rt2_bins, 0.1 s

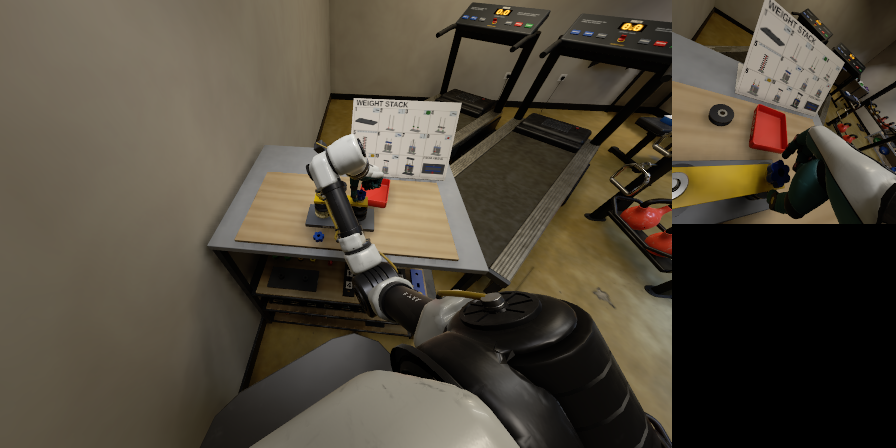R 496 -365 1028, 0 -1 -100, 40 -91 0, 31, tips 15 15 124, 15 79 125, 7 44 75, -10 40 66, -21 39 59. Base. Head -28 49. Camera 64 -40 1506, 57 -31 -76, -47 -88 0

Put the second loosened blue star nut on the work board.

0 128 128 128 128 128 121 180 128 132 128 128 123 128 128 128 128 128 128 128 128 128 128 128 128 128 128 128
